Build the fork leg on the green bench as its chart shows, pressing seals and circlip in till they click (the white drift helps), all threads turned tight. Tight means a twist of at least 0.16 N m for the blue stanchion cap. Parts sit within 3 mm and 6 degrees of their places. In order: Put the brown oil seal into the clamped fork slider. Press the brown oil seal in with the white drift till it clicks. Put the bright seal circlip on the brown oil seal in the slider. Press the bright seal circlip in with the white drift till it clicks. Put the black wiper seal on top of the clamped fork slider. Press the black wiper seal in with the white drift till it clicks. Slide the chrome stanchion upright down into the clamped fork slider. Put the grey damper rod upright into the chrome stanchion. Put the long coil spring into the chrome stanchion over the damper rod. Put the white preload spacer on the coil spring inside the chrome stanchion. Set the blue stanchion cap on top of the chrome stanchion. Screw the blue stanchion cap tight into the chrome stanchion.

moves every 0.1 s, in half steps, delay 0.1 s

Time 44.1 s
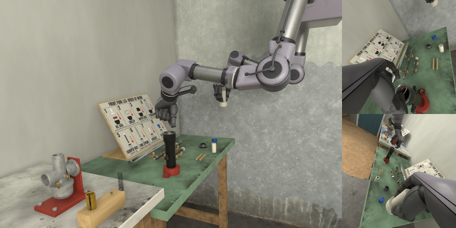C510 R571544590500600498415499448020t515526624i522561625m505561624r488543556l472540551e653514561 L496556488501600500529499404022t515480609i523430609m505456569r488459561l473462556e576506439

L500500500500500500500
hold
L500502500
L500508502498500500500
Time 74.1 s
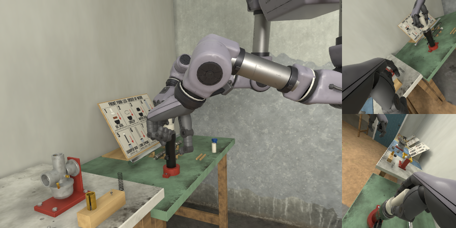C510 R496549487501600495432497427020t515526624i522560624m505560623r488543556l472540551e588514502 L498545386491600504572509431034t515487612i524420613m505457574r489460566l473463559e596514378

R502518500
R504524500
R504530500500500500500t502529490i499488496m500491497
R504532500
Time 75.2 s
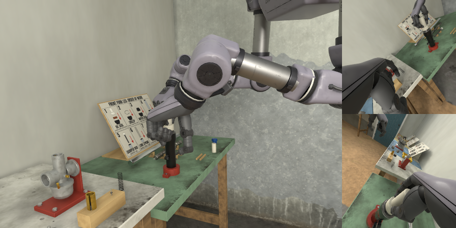C510 R495549487501600496432498427020t515526624i522560625m505560624r488543556l472540551e588514502 L498545386491600504572509431034t515487612i524420613m505457574r489460566l473463559e596514378

R468452526494498500500
R445470543490496497500m500488494
R433502548490496495500
R440544539498500494500
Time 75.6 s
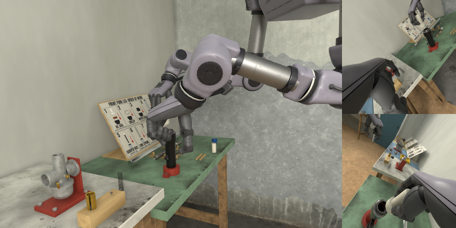C510 R488543493503600491433495426020t515526624i522561625m505561624r488543556l472540551e577511515 L498545386491600504572509431034t515487612i524420613m505457574r489460566l473463559e596514378

R457576520508502492500
R476598505512502495500
R484600501510502499500
R492600500506502504500t504528490
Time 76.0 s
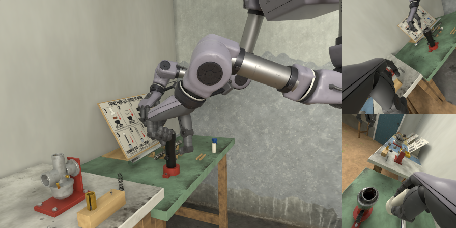C510 R479559497508600495432501426020t515526624i522561625m505561624r488543556l472540551e569511510 L498545386491600504572509431034t515487612i524420613m505457574r489460566l473463559e596514378

R498600494502500508500
R504594492502500508500
R504588492500502508500
R502574494
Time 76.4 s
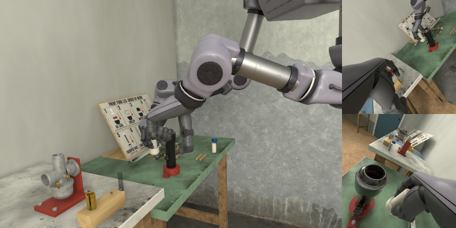C510 R479580497504600496432499427020t515526624i522561625m505561624r488543556l472540551e568511506 L498545386491600504572509431034t515487612i524420613m505457574r489460566l473463559e596514378

R502558498
R500540500
R500528500
R500516500
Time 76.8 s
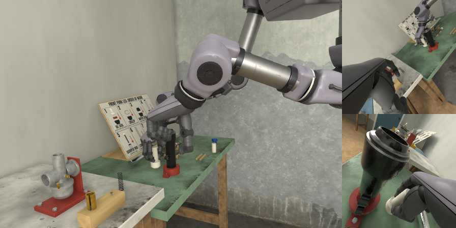C510 R479591496502600495432498427020t515526624i522561625m505561624r488543556l472540551e564510505 L498545386491600504572509431034t515487612i524420613m505457574r489460566l473463559e596514378

R502504498500500502500
R500500500
Rt505528491i499486495
hold
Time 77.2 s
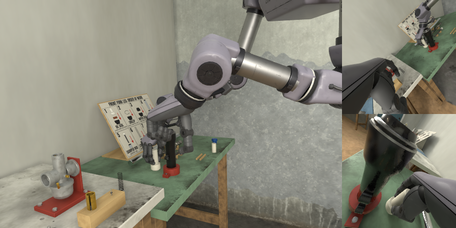C510 R479592496501600495432497427020t515526624i522561625m505561624r488543556l472540551e564510505 L498545386491600504572509431034t515487612i524420613m505457574r489460566l473463559e596514378

hold
hold
Rt501514497i499493498m500494498
Rt499500500i500499500m500500501
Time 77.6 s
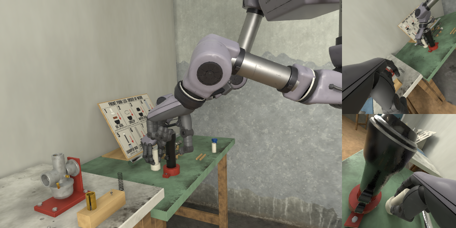C510 R479592496501600495432497427020t517526624i522561625m505561624r488543556l472540551e564510505 L498545386491600504572509431034t515487612i524420613m505457574r489460566l473463559e596514378

Rt500499500i500501500m500501500
hold
Rt500500499i500501499m500501499
Ri500501500m500501500
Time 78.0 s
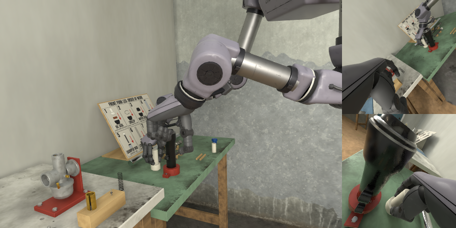C510 R479592496501600495432497427024t517524625i522563625m505562624r488543556l472540551e564510505 L498545386491600504572509431034t515487612i524420613m505457574r489460566l473463559e596514378

Rt500496499i501506500m500506500
Rt499493500i501511501m500510501r500498504l500499504
Rt499491500i501512500m500512500r500499505
Rt499495500i501509500m500509500r500499505l500499504
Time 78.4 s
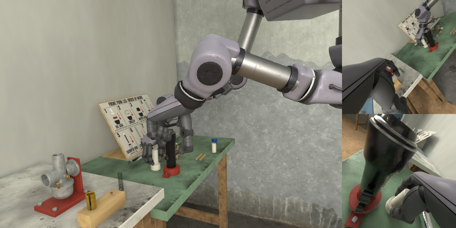C510 R479592496501600495432497427036t516519624i523570625m505570625r488542558l472539553e564510505 L498545386491600504572509431034t515487612i524420613m505457574r489460566l473463559e596514378

Rm500505500r500499505l500499505
Rt499501500r500499505
R500488500r500499504l500499504 L496494498500496500500
R500468500r500499503 L490484493500492498500
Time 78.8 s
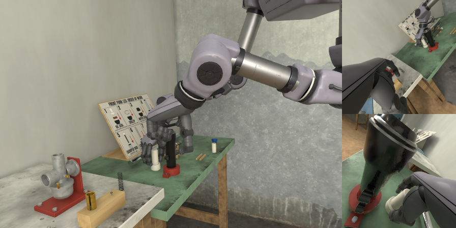C510 R479592496501600495432497427046t515516624i523577625m505577625r489541564l473538558e565510505 L498545386491600504572509431034t515487612i524420613m505457574r489460566l473463559e596514378

R500448502 L485472489500486496500
R498430502 L477464483500478496500
R500426504 L473458480500474494500
R500434508 L473454480498474494500
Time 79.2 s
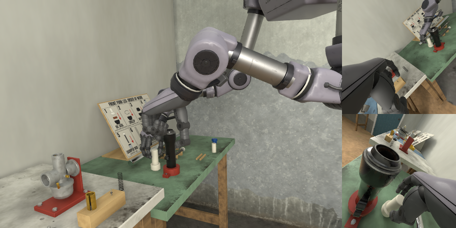C510 R479580496501600495432497427045t515516624i523577625m505577625r489540566l473538560e570511507 L495539383493600503580508441034t515487612i524420613m505457574r489460566l473463559e591514378

R500456508498502500500 L475456483498476494500
R498480504 L479466485500480496500
R500496500 L485478489500486496500
L494490494
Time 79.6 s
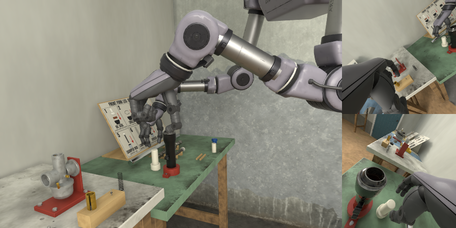C510 R479572497501600495431497428045t515516624i523577625m505577625r489540566l473538560e572511509 L490530380496600503589504454034t515487612i524420613m505457574r489460566l473463559e584514379

hold
hold
hold
hold
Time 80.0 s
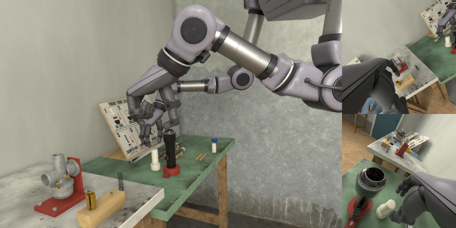C510 R479572497501600495431497428045t515516624i523577625m505577625r489540566l473538560e571511509 L489530379497600502589503455034t515487612i524420613m505457574r489460566l473463559e584514379

hold
R500500502
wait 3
B500497497
B501490489
R500500504 B501480477
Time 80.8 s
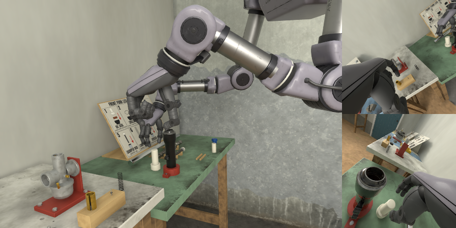C510 R479572499501600494430496428045t515516624i523577625m505577625r489540566l473538560e572511511 L489530380497600502589503455034t515487612i524420613m505457574r489460566l473463559e583514381

B502470464
B502461453
B502452443
B502444435
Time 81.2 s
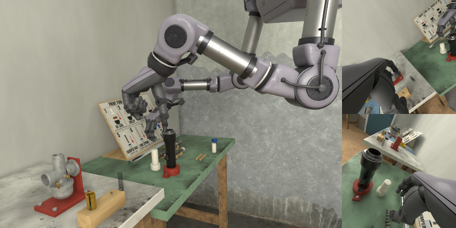C510 R485572526500600494423496437045t515516624i523577625m505577625r489540566l473538560e581511530 L482530407498600502583503445034t515487612i524420613m505457574r489460566l473463559e574514400

B502439429
B501436424
B501433420
B501434421
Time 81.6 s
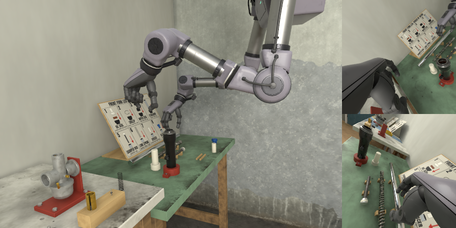C510 R506572575499600495411496455045t515516624i523577625m505577625r489540566l473538560e601511559 L477530460498600503570503428034t515487612i524420613m505457574r489460566l473463559e566514434

B501435423
B501439428
B502444433
B502450440
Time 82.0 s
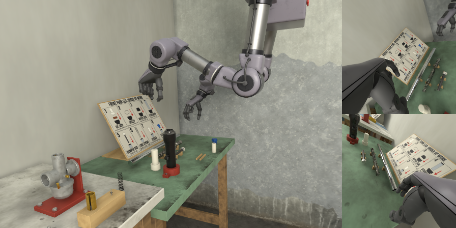C510 R539572621498600495403496476045t515516624i523577625m505577625r489540566l473538560e626511583 L485530514499600503552503415034t515487612i524420613m505457574r489460566l473463559e565514468

B502458450
B502466460
B501476471
B501487484
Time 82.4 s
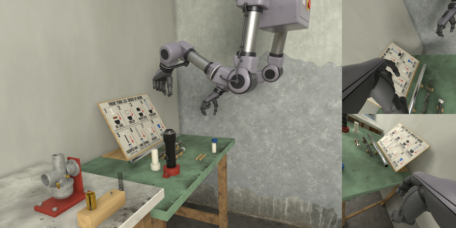C510 R564572645497600495401496489045t515516624i523577625m505577625r489540566l473538560e643511593 L496530547499600503539503408034t515487612i524420613m505457574r489460566l473463559e568514487

hold
hold
hold
hold
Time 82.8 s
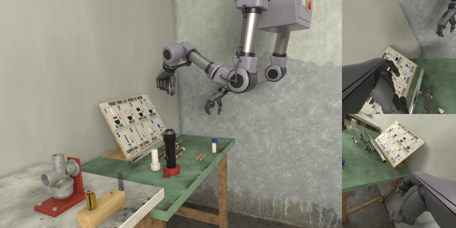C510 R566572646497600495400496491045t515516624i523577625m505577625r489540566l473538560e644511594 L497530550499600503538503408034t515487612i524420613m505457574r489460566l473463559e568514488

hold
hold
hold
Lt500500501i500499502m500500501
Lt500504506i500494507m500499510r500501504l500500501
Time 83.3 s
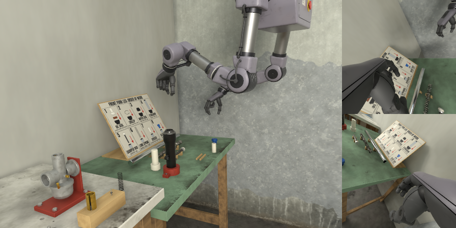C510 R567572647497600495400497491045t515516624i523577625m505577625r489540566l473538560e644511594 L497530550499600504538503408034t515487612i524420613m505457574r489460566l473463559e568514488

Lt500512511i501485511m500492529r501501521l501502513
Lt500521511i502481510m500465547r499477548l499492537
Lt500519506i501485505m500445540r496442551l493461547
Lt500513500m500448521r495440533l488440532
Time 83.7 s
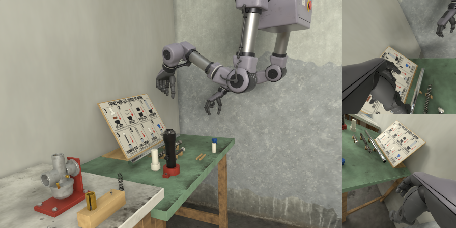C510 R567572647497600495400497491045t515516624i523577625m505577625r489540566l473538560e644511594 L497530550499600503538503408079t515507624i525399625m505427622r488441614l472455596e568514488

Li500495499m500467504r496455508l488444507
Lm500486499r498480498l494472496
Ll497488495
hold
